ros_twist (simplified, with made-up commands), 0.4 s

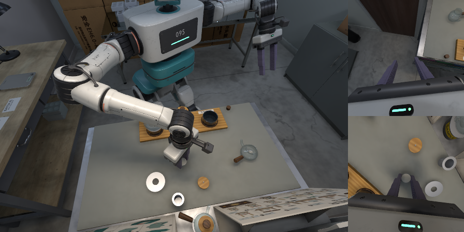R 502 -279 39, 0 0 -100, 25 -97 0, 32. L 439 304 150, 47 -7 -88, -14 -99 0, 61. Base. Camera 692 -431 648, -51 34 -79, 61 79 -4

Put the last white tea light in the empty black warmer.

right_twist: {linear: {x: -0.063, y: 0.191, z: 0.053}, angular: {x: 0.00, y: 0.01, z: 0.40}}
right_gripper: {position: 0.030}
left_twist: {linear: {x: 0.000, y: 0.000, z: 0.000}, angular: {x: 0.00, y: 0.00, z: 0.00}}
left_gripper: {position: 0.061}
cmd_vel: {linear: {x: 0.000, y: 0.000}, angular: {z: 0.000}}
